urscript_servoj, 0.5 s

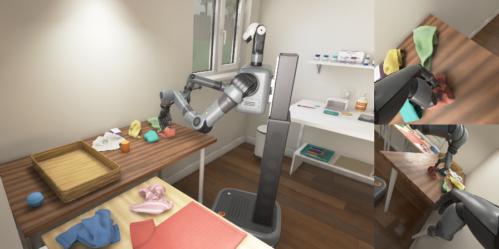R joints 29 49 -15 88 86 -84 -57, 584 -282 841, 0 1 -100, 22 98 1, 40, tips 17 18 124, 26 76 124, 6 75 125, -15 75 121. L joints 35 13 -30 89 29 -102 15, 555 79 804, -44 21 -87, -79 38 49, 2, tips 17 -40 122, 25 -59 124, 6 -58 124, -13 -54 121. Torso joints 607. Base. Camera -83 1379 1378, 34 -87 -36, -93 -37 2
servoj([0.5133, 0.8467, -0.2693, 1.5276, 1.5059, -1.4746, -1.0011]) # right
rq_move(148) # right
set_thumb([0.017, 0.018, 0.124]) # right
set_index([0.026, 0.076, 0.124]) # right
set_middle([0.006, 0.075, 0.125]) # right
set_ring([-0.015, 0.075, 0.121]) # right
servoj([0.6125, 0.2302, -0.5224, 1.5447, 0.4979, -1.7868, 0.2691]) # left
rq_move(249) # left
set_thumb([0.017, -0.040, 0.122]) # left
set_index([0.025, -0.059, 0.124]) # left
set_middle([0.006, -0.058, 0.124]) # left
set_ring([-0.013, -0.054, 0.121]) # left
set_torso([0.607])
set_base([0.000, 0.000, 0.0000])

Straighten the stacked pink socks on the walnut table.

set_ring([-0.015, 0.076, 0.121]) # right
servoj([0.8338, 0.2071, -0.6148, 1.2067, 0.6667, -1.7839, 0.2774]) # left
rq_move(255) # left
set_thumb([0.019, -0.053, 0.117]) # left
set_index([0.024, -0.049, 0.121]) # left
set_middle([0.006, -0.054, 0.122]) # left
set_base([0.000, 0.000, -0.0001])
